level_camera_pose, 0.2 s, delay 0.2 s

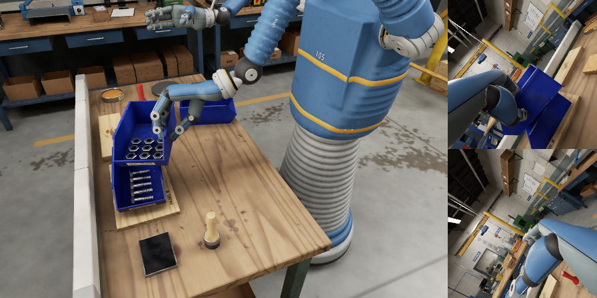R -259 365 1394, -44 -4 -90, -90 0 44, 154, tips 26 -17 196, 37 167 198, 7 168 200, -22 169 194. L -172 550 777, -41 86 -32, 91 39 -13, 0, tips 27 -63 197, 37 -89 199, 7 -90 199, -22 -93 193. Camera 775, 0 62 78, 100 0 0
R435591599456496410410500544154t500500500i500500500m500500500r500500500 L457637444459586468591539487000t500500500i500500500m500500500r500500500

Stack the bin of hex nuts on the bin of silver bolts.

L448644436461584462591541497000t503472489i499512496m500507497r500505498
